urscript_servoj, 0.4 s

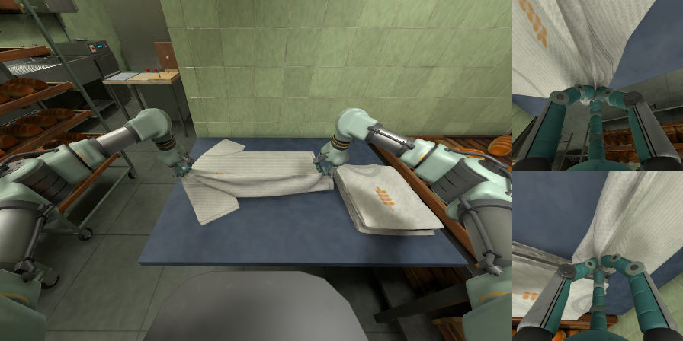R joints 83 41 -79 81 110 -105 73, 614 -277 130, 17 0 -99, 99 0 17, 4, tips 0 -4 147, 11 7 147, -10 8 147. L joints 83 42 -80 81 111 -104 71, 612 294 129, 17 0 -99, -99 -1 -17, 4, tips 0 8 146, 10 -7 146, -6 -8 146. Torso joints 354. Base. Head 0 42. Camera 111 0 595, 74 0 -67, 0 -100 0
servoj([1.4405, 0.7070, -1.3821, 1.4154, 1.9249, -1.8401, 1.2719]) # right
rq_move(247) # right
set_thumb([0.000, -0.004, 0.147]) # right
set_index([0.011, 0.007, 0.147]) # right
set_middle([-0.010, 0.008, 0.147]) # right
servoj([1.4494, 0.7402, -1.3997, 1.4135, 1.9302, -1.8195, 1.2405]) # left
rq_move(248) # left
set_thumb([0.000, 0.008, 0.146]) # left
set_index([0.010, -0.007, 0.146]) # left
set_middle([-0.006, -0.008, 0.146]) # left
set_torso([0.354])
set_base([0.000, 0.000, 0.0000])
set_head([0.0001, 0.7345])

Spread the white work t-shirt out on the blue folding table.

servoj([1.4585, 0.7285, -1.3839, 1.4642, 1.9337, -1.8491, 1.3035]) # right
rq_move(180) # right
set_thumb([0.000, 0.028, 0.122]) # right
set_index([-0.025, -0.015, 0.113]) # right
set_middle([0.026, -0.016, 0.113]) # right
servoj([1.4670, 0.7636, -1.4002, 1.4650, 1.9356, -1.8269, 1.2719]) # left
rq_move(186) # left
set_thumb([0.000, -0.022, 0.124]) # left
set_index([-0.023, 0.013, 0.114]) # left
set_middle([0.028, 0.016, 0.112]) # left
set_base([0.000, 0.000, 0.0001])
